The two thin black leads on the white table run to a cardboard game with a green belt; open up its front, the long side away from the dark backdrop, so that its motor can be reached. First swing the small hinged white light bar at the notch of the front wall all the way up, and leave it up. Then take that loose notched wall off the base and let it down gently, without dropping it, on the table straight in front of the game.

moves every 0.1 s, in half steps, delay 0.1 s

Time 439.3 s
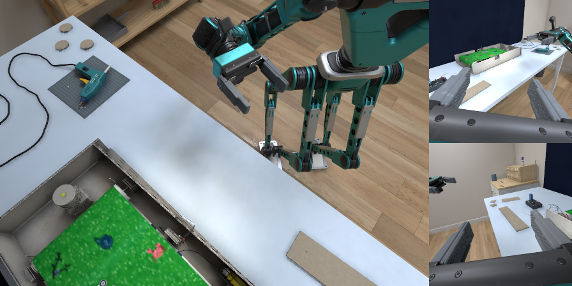C563 R526600329557507418418495443094e528639424 L630595292401507492493522597094e700634355

hold
R496514487504502507500
R488536468509504516460
R478560446515506527460
R470582428523508539460
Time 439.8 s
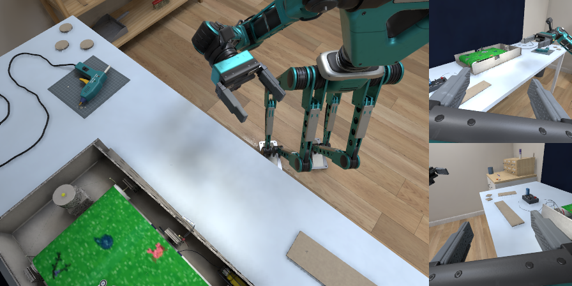C563 R524606324554516418418491444094e526638423 L630595293401507492493522597094e700634355

R464592421528510546460
R460590423528512548460
R455584426529514550460
R453578433529514550462
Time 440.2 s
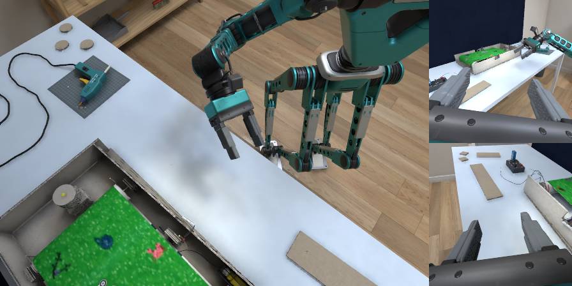C563 R516625307538548421420474446060e512632416 L630595293401507491493522597094e700634355

R452568442529512550500
R450558449529512550500
R448548458528512548500
R446538465528512548500
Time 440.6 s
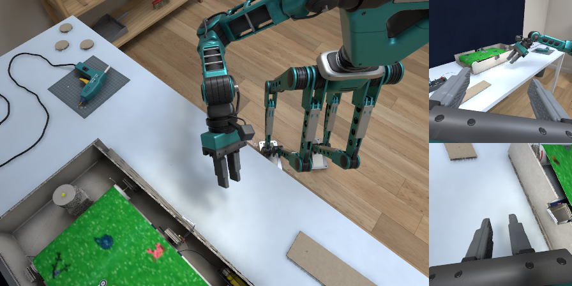C563 R505640294508573432428457445027e497621404 L630595293401507491493522597094e700634355

R446526471529512550500
R446514477527512550500e466430427
R451504486522510543500
R462498493519508532500
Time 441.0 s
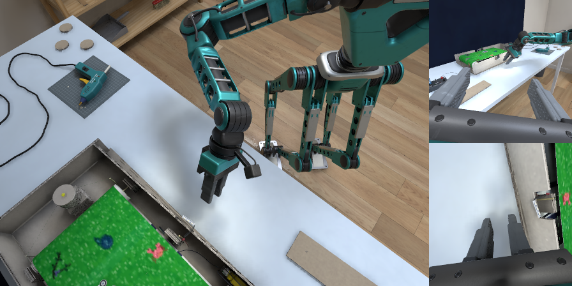C563 R494645288474582450441445441027e488606388 L630595292401507491493522597094e700634355

R478496497513506519500
hold
hold
hold
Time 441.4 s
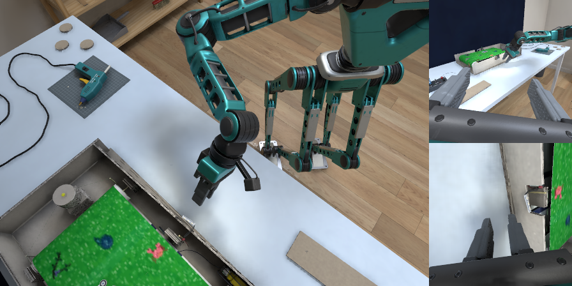C563 R490644288462582457446443439027e487601381 L630595293401507492493522597094e700634355

hold
R484514490
R471526482500498500500
R470526480
R475518481
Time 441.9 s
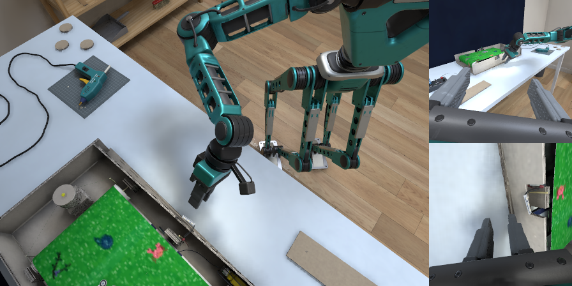C563 R486647286463582457446443438027e487603380 L630595292401507492493522597094e700634355

R480512483
R483508487
R488502489
R491498490
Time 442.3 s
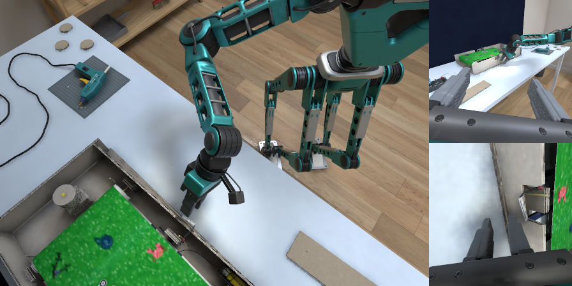C563 R482650282463582457446443438027e489605378 L630595292401507492493522597094e700634355

R494494494
R499490496
R499484498
R502482499
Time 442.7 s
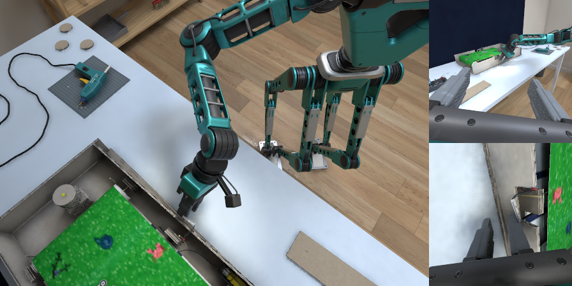C563 R480649281463582457446443438027e489605377 L630595293401507492493522597094e700634355

R505480496
R508480493
R511484490
R513488487
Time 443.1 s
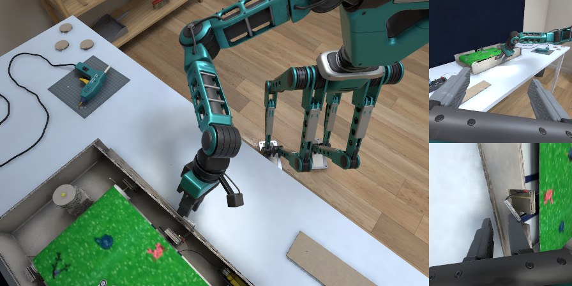C563 R481645280463582457446443438027e489604376 L630595293401507492493522597094e700634355

R511492490
R510494491
R508496493
R504498494
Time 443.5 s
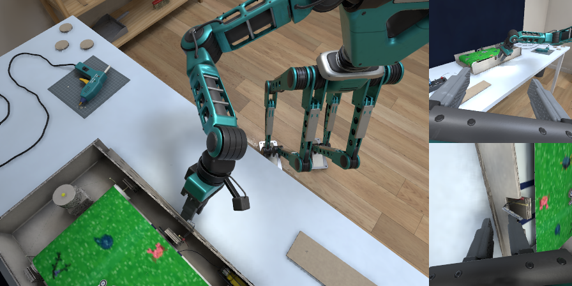C563 R484643278463582457446443438027e490606373 L630595293401507492493522597094e700634355

R503500497
hold
hold
R500494506502498493500
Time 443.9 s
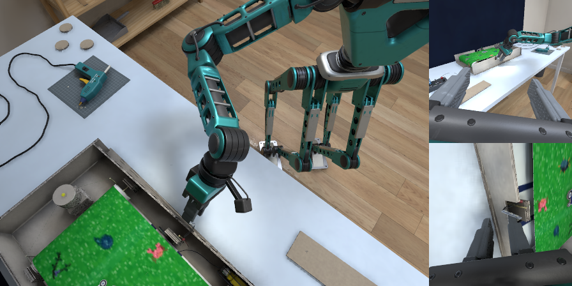C563 R484642277463582457446443438027e490607372 L630595293401507492493522597094e700634355

R495484512508496485500
R489470510512494477500
R485462507512494473500
R477466506513492470500
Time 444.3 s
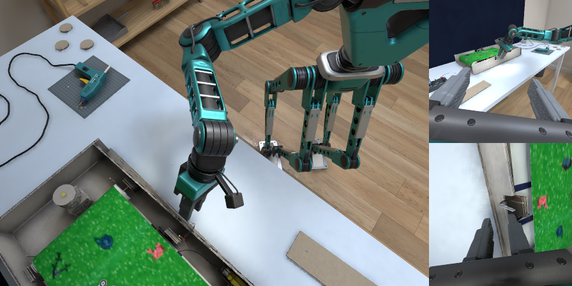C563 R483638279475589461442454433027e489603372 L630595292401507492493522597094e700634355

R468472504513492468500
R469484502513492468500
R475494500513492468500
R480498496513494470500
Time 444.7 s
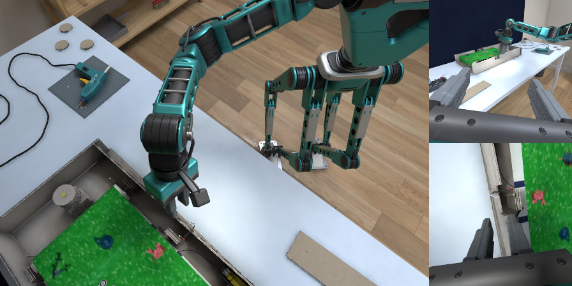C563 R477633280500595469438476426027e490601367 L630595293401507492493522597094e700634355

R482498495513494475500
R485498492510494480500
R489500491508496485500
R496500495
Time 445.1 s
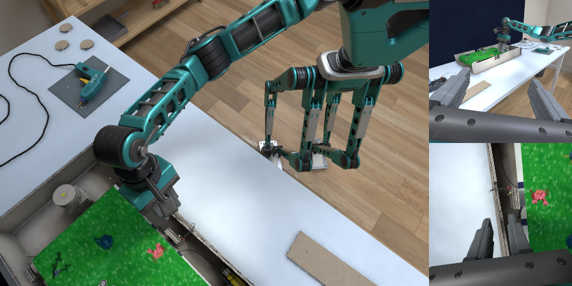C563 R473632278520596478439495421027e494598355 L630595293401507491493522597094e700634355

hold
hold
hold
R496516501
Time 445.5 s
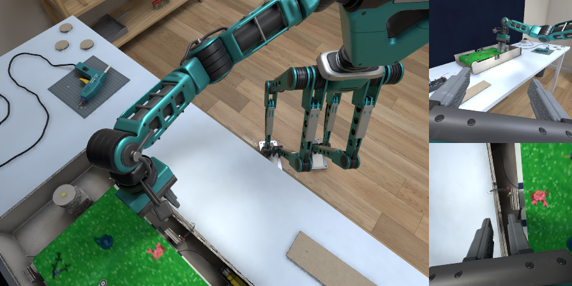C563 R473632278521595479439496421027e495597352 L630595292401507492493522597094e700634355

R493530504
R496534506
R497530505
R499526504
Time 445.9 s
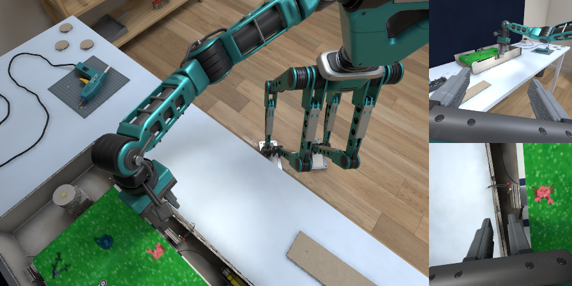C563 R472638279521596479439496421027e495599354 L630595292401507492493522597094e700634355

R501520504
R503510501
hold
R500500500
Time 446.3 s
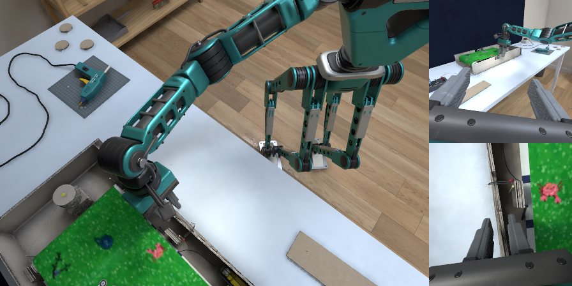C563 R472642279521596479439496421027e495601355 L630595293401507492493522597094e700634355

R500500500499500498474
hold
hold
hold
hold
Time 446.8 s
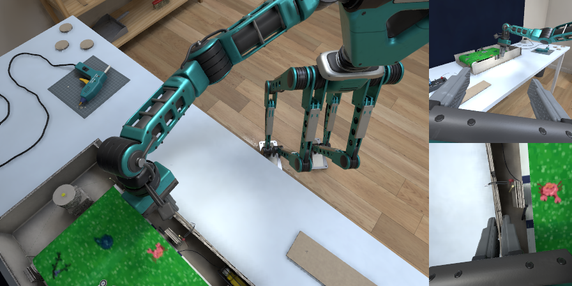C563 R472642279522595479439496421006e495601355 L630595293401507492493522597094e700634355

hold
hold
hold
R503498501494500506500
R506498504487500511500
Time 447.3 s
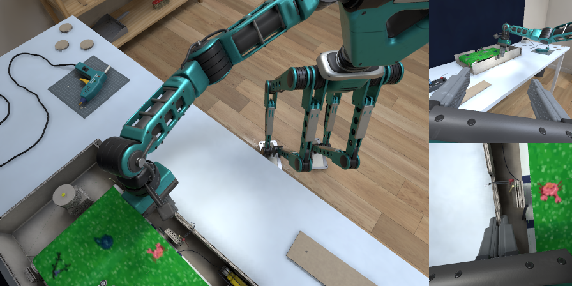C563 R472642279521595478438496422005e495601355 L630595292401507492493522597094e700634355

R506498511482498514500e477514564
R510500511478498518500e477512573
R514500512476500518500e481512576
R515502514475500519500e490522573
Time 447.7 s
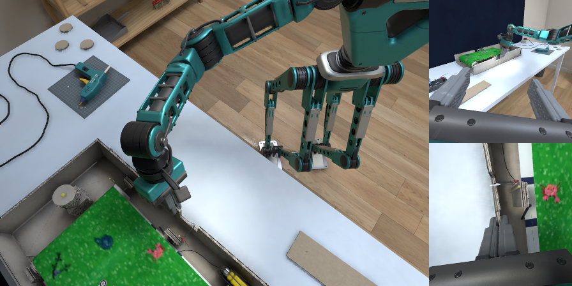C563 R474641281510593464440477424005e490604368 L630595292401507492493522597094e700634355

R516502518475500521500e498528572
R519502521475502521500e505532572
R521502525475504521500e508532571
R520504529476504518500e516536568
